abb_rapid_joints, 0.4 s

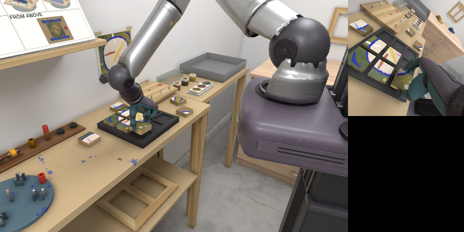R joints 33 67 42 101 95 -72 -15, 488 -111 923, 7 4 -100, -28 -96 -6, 51, tips 16 13 124, 23 79 125, 7 79 125, -10 42 56, -22 41 51. Torso joints 847. Base. Camera 154 585 1385, 25 -84 -49, -95 -30 2
MoveAbsJ [32.9,67.2,41.5,100.5,94.6,-72.1,-15.3], vmax, fine, tool0;
g_MoveTo 50.9;
Set_thumb [15.5,13.0,124.3];
Set_index [23.4,79.0,125.0];
Set_middle [6.5,78.9,125.0];
Set_ring [-10.0,42.1,56.1];
Set_little [-21.6,41.5,51.3];
Set_torso [847.3];
Set_base [0.0,0.0,0.0];

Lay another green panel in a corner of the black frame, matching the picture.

MoveAbsJ [32.0,69.2,39.8,100.0,92.8,-71.3,-13.9], vmax, fine, tool0;
g_MoveTo 36.4;
Set_thumb [16.5,31.3,122.0];
Set_index [22.8,69.8,124.0];
Set_middle [6.3,69.6,123.0];
Set_ring [-10.5,41.7,56.5];
Set_little [-21.2,41.5,51.3];
Set_base [-0.1,-0.2,0.0];
